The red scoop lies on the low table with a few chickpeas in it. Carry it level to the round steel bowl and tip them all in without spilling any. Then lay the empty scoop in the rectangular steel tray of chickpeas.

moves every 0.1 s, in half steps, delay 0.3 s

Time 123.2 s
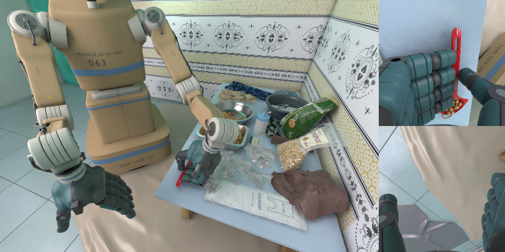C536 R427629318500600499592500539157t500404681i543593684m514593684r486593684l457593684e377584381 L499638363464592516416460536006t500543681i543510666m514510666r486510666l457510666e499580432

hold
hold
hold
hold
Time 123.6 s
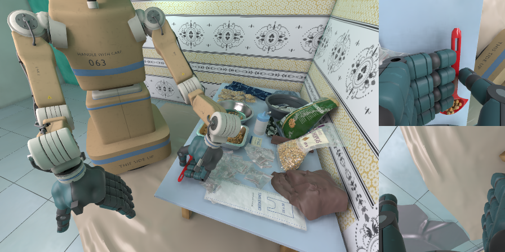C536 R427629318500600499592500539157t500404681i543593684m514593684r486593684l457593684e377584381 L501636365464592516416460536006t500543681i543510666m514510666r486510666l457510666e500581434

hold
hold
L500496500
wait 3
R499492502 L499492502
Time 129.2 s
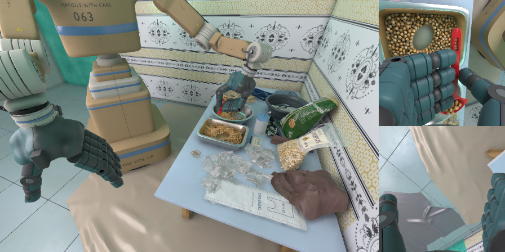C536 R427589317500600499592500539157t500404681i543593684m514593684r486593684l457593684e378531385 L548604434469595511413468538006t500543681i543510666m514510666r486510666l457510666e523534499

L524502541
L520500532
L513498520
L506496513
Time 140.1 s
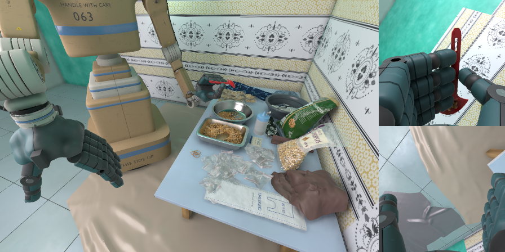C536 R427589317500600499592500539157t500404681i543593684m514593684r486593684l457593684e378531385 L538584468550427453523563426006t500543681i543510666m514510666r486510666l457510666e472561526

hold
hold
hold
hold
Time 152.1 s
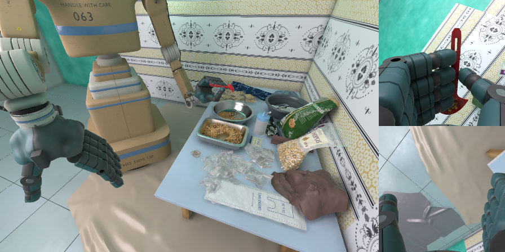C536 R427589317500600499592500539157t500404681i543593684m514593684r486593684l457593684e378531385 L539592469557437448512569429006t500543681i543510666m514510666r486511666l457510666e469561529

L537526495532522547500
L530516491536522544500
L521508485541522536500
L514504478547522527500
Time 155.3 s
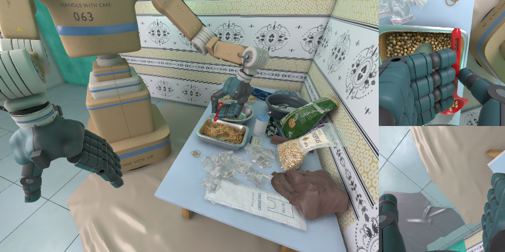C536 R427589317500600499592501539157t500404681i543593684m514593684r486593684l457593684e378531385 L535605415468594510412466532006t500543681i543511666m514511666r486511666l457511666e515541479

L442492416502496501500
L441492417502496501500
L441490417501496503500
L443490418501496503500
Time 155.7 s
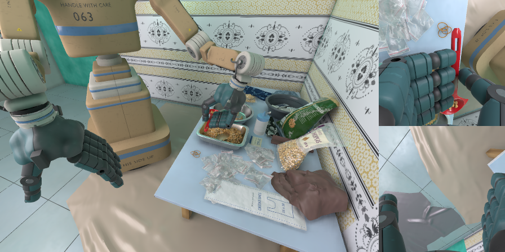C536 R427589317500600499592501539157t500404681i543593684m514593684r486593684l457593684e378531385 L523604397465593511412464529006t500543681i543511666m514511666r486511666l457511666e507541462

L445490422500496500500
L449492432500496500500
L459492445
L468492458500498500500
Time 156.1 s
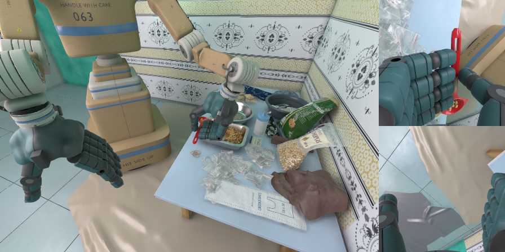C536 R427589317500600499592501539157t500404681i543593684m514593684r486593684l457593684e378532385 L510603378463592512412461526006t500543681i543511666m514511666r486511666l457511666e499535445

L478492472
L486492484
L493494496
hold
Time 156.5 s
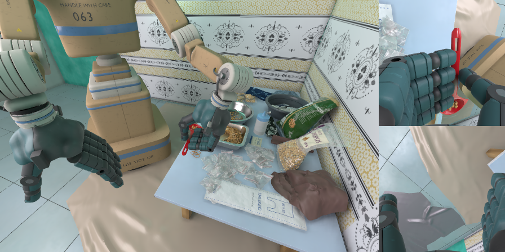C536 R427589317500600499592501539157t500404681i543593684m514593684r486593684l457593684e378532385 L502603367462592512411460524006t500543681i543511666m514511666r486511666l457511666e495528434

hold
hold
L497494505
hold
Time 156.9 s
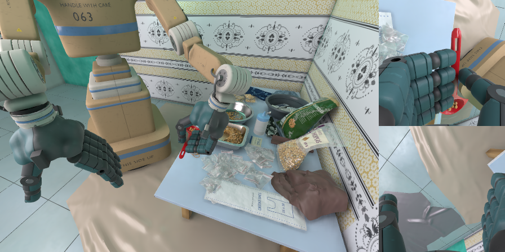C536 R427589317500600499592500539157t500404681i543593684m514593684r486593684l457593684e378532385 L501603365462592512411461524006t500543681i543511666m514511666r486511666l457511666e494528434

R498504503e504498493 L497502505e499494487
R498518503e505514492 L497516505e501510487
R498534503e504532490 L496530507502498501500e502530489
R498542503e504542490 L497540505e504542490
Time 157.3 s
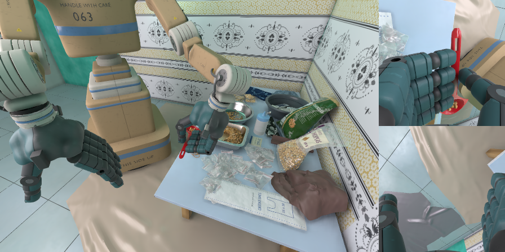C536 R427589317500600499592500539157t500404681i543593684m514593684r486593684l457593684e378532385 L501603365462592512411461524006t500543681i543511666m514511666r486511666l457511666e494528434

R496550502502500501500e504546490 L497550505e503544488
R496548502e504546490 L496546502e502546489
R498540503e504546490 L496538502e504548490
R498536503e502546489 L498534503e505546492
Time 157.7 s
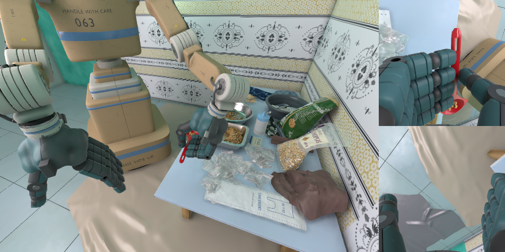C536 R427598318500600499592500539157t500404681i543593684m514593684r486593684l457593684e378542385 L501612365462592512411460523006t500543681i543511666m514511666r486511666l457511666e495539434

R499536502e502544489 L498534503e504544490
R497538501e502544489 L498536503e504544490
R499536502e502544489 L498534503e504544490
R499534502e502544489 L498534503e504544490
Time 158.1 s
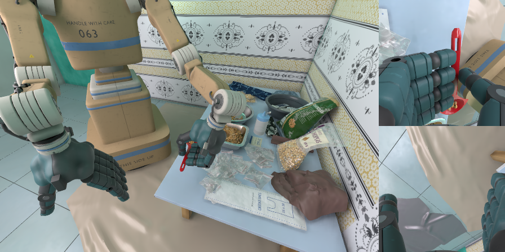C536 R427608318500600500592501539157t500404681i543593684m514593684r486593684l457593684e377554385 L501622365462592512411460523006t500543681i543511666m514511666r486511666l457511666e496552435

R500530500e503544488 L499530502e506544490
R498532499e503546488 L499532502e506546490
R499534502e502548489 L497532501e505548492
R499528502e502548489 L497528501e505548492
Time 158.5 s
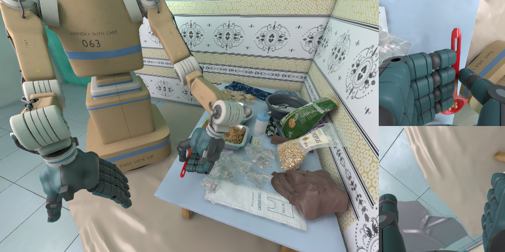C536 R427617318500600500592501539157t500404681i543593684m514593684r486593684l457593684e377566384 L501630366462592512411460523006t500543681i543511666m514511666r486511666l457511666e497564436

R500516500498500499500e501542487 L500516500e507544493
R500502500e502520489 L501502498e505520492
R500494500 L500492500498502499500
hold
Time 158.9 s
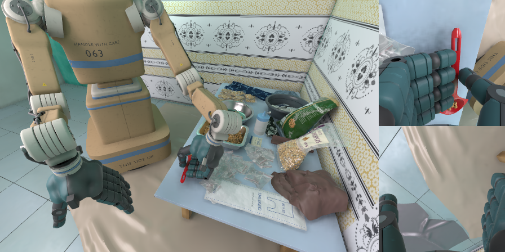C536 R427624318500600499592501539157t500404681i543593684m514593684r486593684l457593684e377577382 L501637365462592512411460523006t500543681i543511666m514511666r486511666l457511666e499576437

hold
hold
hold
hold
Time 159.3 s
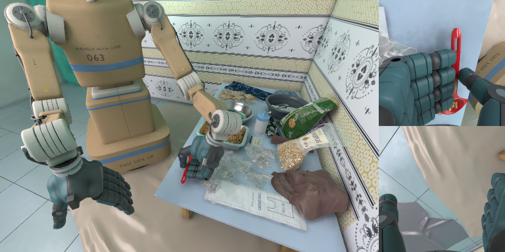C536 R427624318500600499592500539157t500404681i543593684m514593684r486593684l457593684e377578382 L501637365463592511411461524006t500543681i543511666m514511666r486511666l457511666e499577437

hold
L495498497
L493500493
L489502488
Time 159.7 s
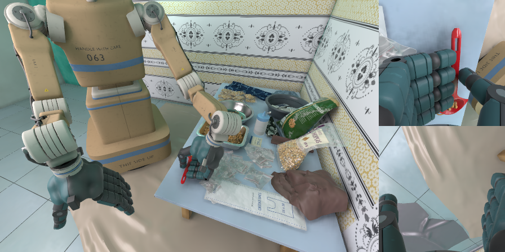C536 R427624318500600499592500539157t500404681i543593684m514593684r486593684l457593684e377578382 L501637365462592511411461524006t500543681i543511666m514511666r486511666l457511666e499577437

L486504484500500500500
L485506483
L487510487
L490512494500500500500
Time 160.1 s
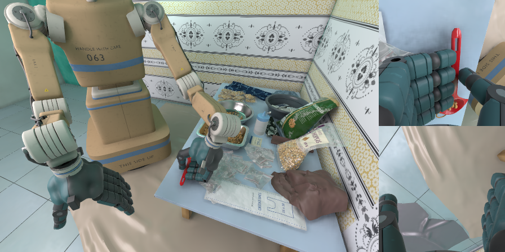C536 R427624318500600499592500539157t500404681i543593684m514593684r486593684l457593684e377578382 L500638363462592512411460524006t500543681i543511666m514511666r486511666l457511666e498576434

L497508498
hold
L499496502
hold
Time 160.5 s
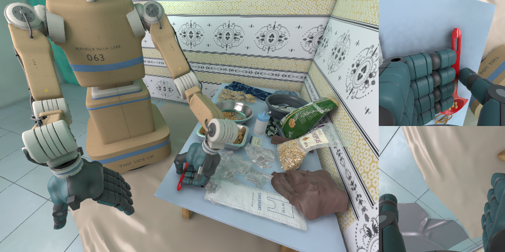C536 R427624318500600499592500539157t500404681i543593684m514593684r486593684l457593684e377578382 L497641360462592512412460524006t500543681i543511666m514511666r486511666l457511666e496574431

hold
hold
hold
hold
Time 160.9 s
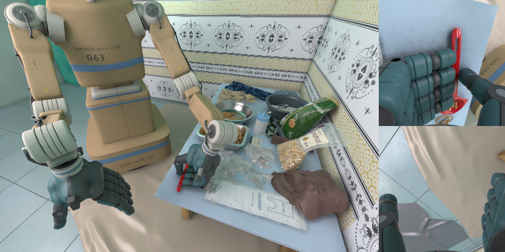C536 R427624318500600499592500539157t500404681i543593684m514593684r486593684l457593684e377578382 L498642360462592512412460524006t500543681i543511666m514511666r486511666l457511666e496575431

L498498503
L498498503499498502500
L499496502500500500500
Li500499500m500499500r500499500l500499500
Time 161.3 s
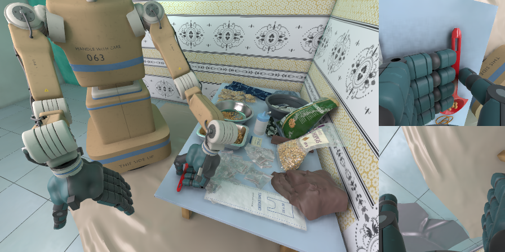C536 R427624318500600499592500539157t500404681i543593684m514593684r486593684l457593684e377578382 L497642360462592512412460524006t500543681i543511666m514511666r486511666l457511666e496575432

hold
Li500499501m500499501r500499501l500499501
L498496503i500500501m500500501r500500501l500500501
Li500501500m500501500r500501500l500501500
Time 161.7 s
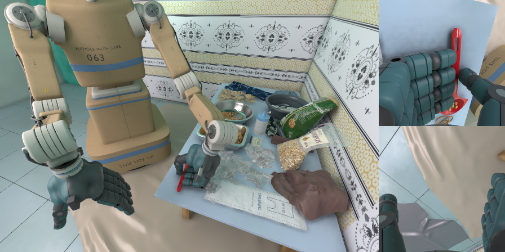C536 R427624318500600499592500539157t500404681i543593684m514593684r486593684l457593684e377578382 L498642360462592512412460524007t500543681i543510666m514510666r486510666l457510666e496574431

Li500502499m500502499r500502499l500502499
hold
L499494502
Li500500499m500500499r500500499l500500499
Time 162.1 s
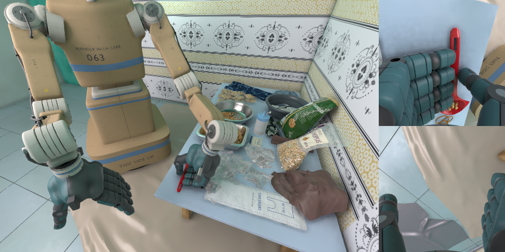C536 R427624318500600499592500539157t500404681i543593684m514593684r486593684l457593684e377578382 L497642360462592512412460524006t500542681i543510667m514510667r486510667l457510667e496575431

hold
hold
Li500501499l500501499
Lm500501500r500501500
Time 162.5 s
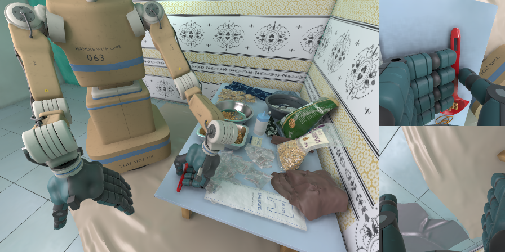C536 R427624318500600499592500539157t500404681i543593684m514593684r486593684l457593684e377578382 L497642360462592512412460524006t500542681i543510666m514510666r486510666l457510666e496575432

Li500502500m500502500r500502500l500502500
hold
hold
hold
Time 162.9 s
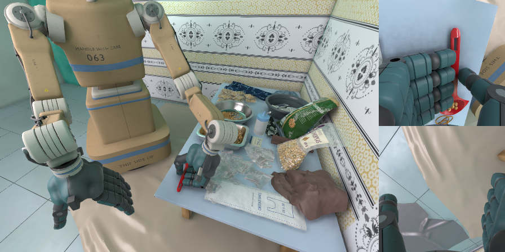C536 R427624318500600499592500539157t500404681i543593684m514593684r486593684l457593684e377578382 L497642360462592512412460524006t500542681i543510666m514510666r486510666l457510666e496575432

L499496502499498502500t500507500i500499499m500499499r500499499l500499499
Lt500507501i500499500m500499500r500499500l500499500
L500496504500500500500t500507501
Lt500507500
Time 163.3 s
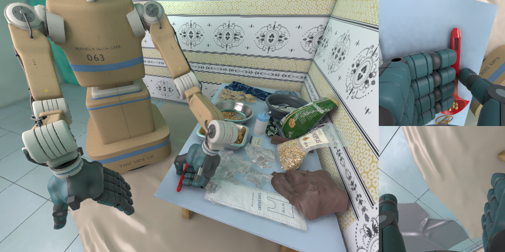C536 R427624318500600499592500539157t500404681i543593684m514593684r486593684l457593684e377578382 L497642360462592512412460524006t500543681i543511666m514511666r486511666l457511666e496575432

Lt500507500
Lt500506500
Lt500506500
Lt500505500
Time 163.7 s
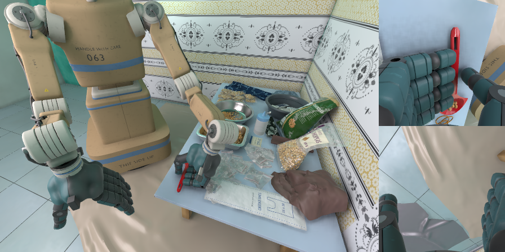C536 R427624318500600499592500539157t500404681i543593684m514593684r486593684l457593684e377578382 L498642360461591511412460524014t500550682i543510666m514510666r486510666l457510666e496575432

Lt500505499
Lt500504499
Lt500504499
Lt500504499
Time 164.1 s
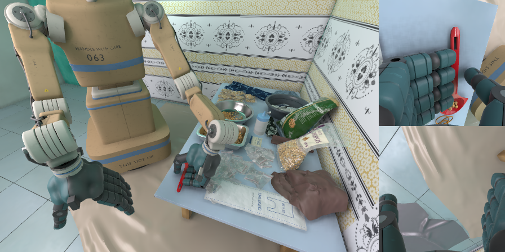C536 R427624318500600499592500539157t500404681i543593684m514593684r486593684l457593684e377578382 L498642360461591511412460524020t500555682i543510666m514510666r486510666l457510666e496575432

hold
hold
L499494502
L499490502t500501500
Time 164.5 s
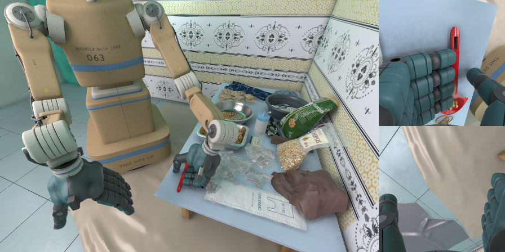C536 R427624318500600499592500539157t500404681i543593684m514593684r486593684l457593684e377578382 L498642360461591511412460524024t500560681i543510666m514510666r486510666l457510666e496575432

L503482502
L507470507
L513460513499500494500
L520456525496502488500
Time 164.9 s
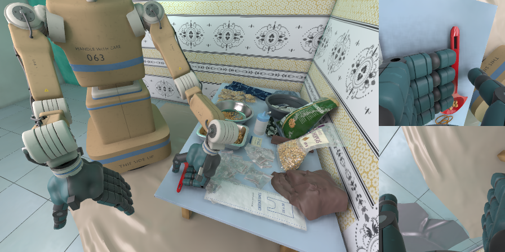C536 R427624318500600499592500539157t500404681i543593684m514593684r486593684l457593684e377578382 L498641360461591511412460524025t500561680i543510666m514510666r486510666l457510666e497575432

L526458533494504480500
L531464541493504474500
L530472543491504473500
L528484542493504477500
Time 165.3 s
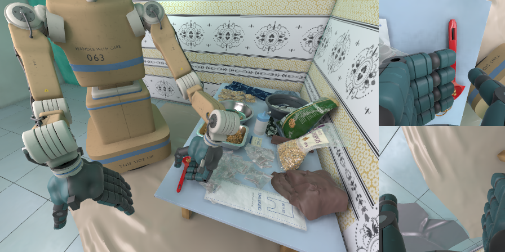C536 R427624318500600499592500539157t500404681i543593684m514593684r486593684l457593684e377578382 L502633364468594509409466526025t500561681i543510666m514510666r486510666l457510666e499578439

L526492538496502483500
L521496527499502490500
L514498516
L505498508
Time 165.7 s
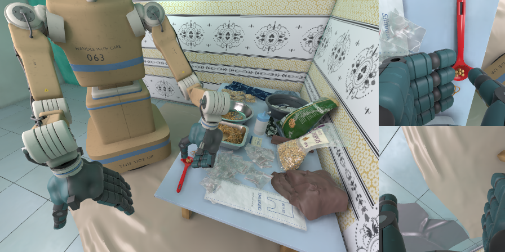C536 R427624318500600499592500539157t500404681i543593684m514593684r486593684l457593684e377578382 L509629372486599504406485530025t500561681i543510666m514510666r486510666l457510666e500584449

L501496503
hold
hold
hold
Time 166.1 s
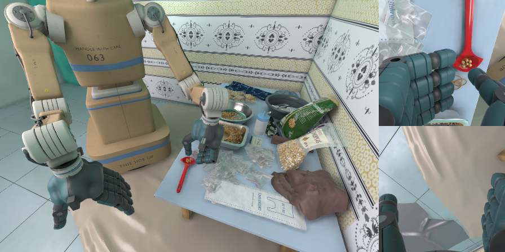C536 R427624318500600499592500539157t500404681i543593684m514593684r486593684l457593684e377578382 L511629375488599504405488530025t500561681i543510666m514510666r486510666l457510666e501585451

hold
hold
hold
hold
